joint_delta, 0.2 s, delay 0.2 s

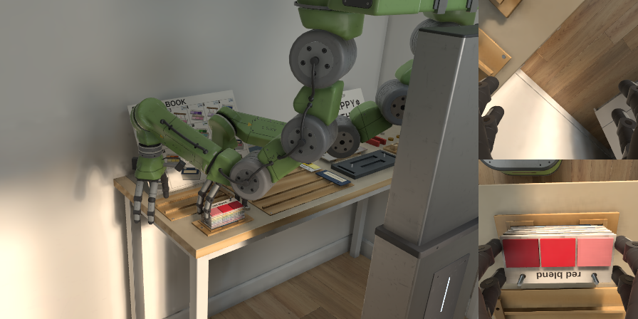R joints -50 25 16 59 137 123 96, 413 200 48, 0 0 -100, -3 100 0, 117, tips 19 -66 147, 18 66 147, -18 66 147, -18 -66 147. L joints 29 4 28 82 117 152 45, 455 402 90, 0 0 -100, -73 69 0, 126, tips 18 72 146, 18 -72 147, -18 -71 147, -18 72 147. Torso joints 759. Base. Camera -585 902 711, 73 -56 -39, -59 -81 4

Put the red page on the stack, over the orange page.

R500499500500501500500506t500496500i500503500m500503500r500497500 L500499501500499501499500t500500500i500500500m500500500r500500500 B500500500
